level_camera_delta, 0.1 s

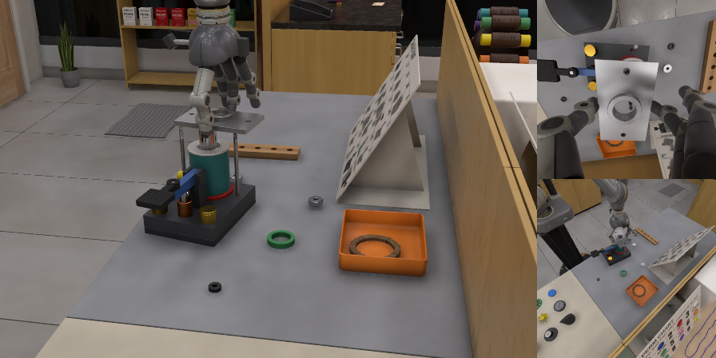R -99 413 1173, 1 100 1, 38 -2 93, 81, tips 0 -56 176, 30 94 176, 0 48 178, -30 102 174. Base. Camera 625, -1 42 91, 100 2 0

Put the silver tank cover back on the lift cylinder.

R481499521500500501485t500532495i500501500m500455486r500499500 B500500500
